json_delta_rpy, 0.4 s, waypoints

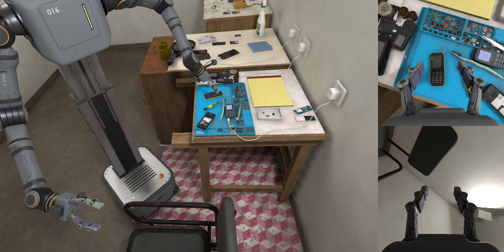R 532 -283 139, 85 52 -7, -30 59 75, 62. L 266 551 77, 24 49 -84, 90 -44 0, 80. Camera 1001 -205 817, -57 42 -70, 66 74 -10

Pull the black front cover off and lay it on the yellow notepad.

{"right": {"position": {"x": -0.2, "y": 0.0, "z": 0.0}}, "left": {"position": {"x": -10.5, "y": 1.2, "z": -19.8}, "grip": 0.56}}
